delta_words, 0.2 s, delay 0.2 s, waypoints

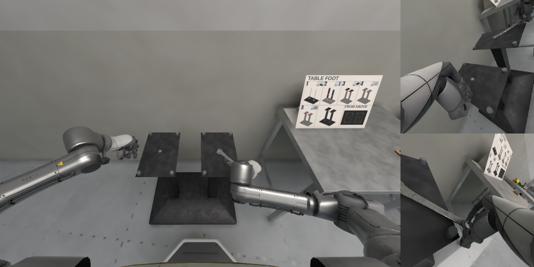R 233 693 345, 3 100 5, 79 -6 61, 8, tips 17 35 122, 19 69 124, 7 48 68, -11 47 60. L -299 566 371, 0 100 0, -57 0 -82, 0, tips 22 -47 87, 19 -51 134, 6 -47 80, -11 -43 72. Base. Head 0 48. Camera 1403, 0 74 67, 100 0 0

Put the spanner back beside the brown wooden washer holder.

R right 6 up 2 away 2 ccw 1 close 8t510518493i502481490m500500500r500500500 L left 1t500500501i499500500m500500501r500501501 B500500500 E499500
